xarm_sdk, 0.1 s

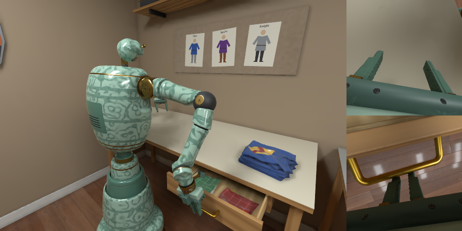R -24 -586 715, 18 -27 -95, -2 -96 27, 16. L 509 136 936, -27 -51 -81, -88 48 0, 80. Base. Camera -522 -881 1320, 73 62 -29, 65 -76 -1
right.set_servo_cartesian([-24.4, -586.0, 714.6, 163.9, -10.2, 1.9])
right.set_gripper_position(127)
left.set_servo_cartesian([509.1, 135.8, 936.0, -179.7, -35.5, -118.7])
left.set_gripper_position(619)
base.move(0.0, 0.0, 0.0)

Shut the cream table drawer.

right.set_servo_cartesian([3.2, -586.3, 714.2, 163.5, -11.2, 2.4])
right.set_gripper_position(128)
left.set_servo_cartesian([509.7, 135.7, 935.7, -179.8, -35.6, -118.7])
